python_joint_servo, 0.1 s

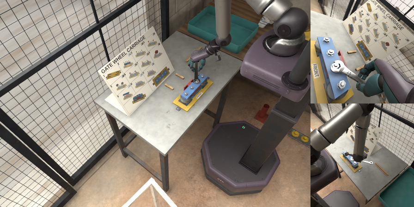R joints 2 69 -3 121 -36 -49 -5, 412 54 880, 2 2 -100, 82 58 3, 13, tips 16 33 125, 23 60 126, 6 60 125, -10 44 56, -22 42 51. Torso joints 887. Base. Camera -75 898 1883, 42 -42 -81, -76 -65 -6
arm.servo_j([0.043, 1.202, -0.059, 2.119, -0.623, -0.849, -0.088])
arm.gripper.move(0.013)
arm.move_thumb(0.016, 0.033, 0.125)
arm.move_index(0.023, 0.060, 0.126)
arm.move_middle(0.006, 0.060, 0.125)
arm.move_ring(-0.010, 0.044, 0.056)
arm.move_little(-0.022, 0.042, 0.051)
torso.move(0.887)
base.move(0.000, 0.000, 0.000)

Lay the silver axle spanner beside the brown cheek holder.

arm.servo_j([0.054, 1.198, -0.061, 2.107, -0.642, -0.837, -0.076])
arm.gripper.move(0.001)
arm.move_thumb(0.018, 0.049, 0.119)
arm.move_index(0.021, 0.048, 0.121)
arm.move_middle(0.006, 0.053, 0.122)
